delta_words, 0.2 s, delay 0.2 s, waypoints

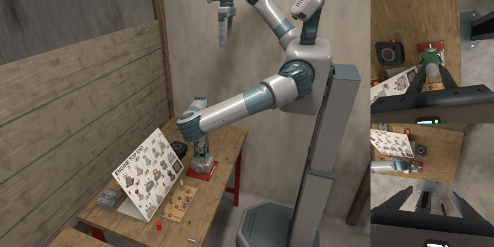R 196 272 1300, 0 100 0, 42 0 91, 128. L 43 798 1117, 0 100 0, 91 0 -41, 46. Base. Camera 977, -3 50 86, 100 6 0

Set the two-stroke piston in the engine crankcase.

R left 1 L away 1 tipaway 0 open 11
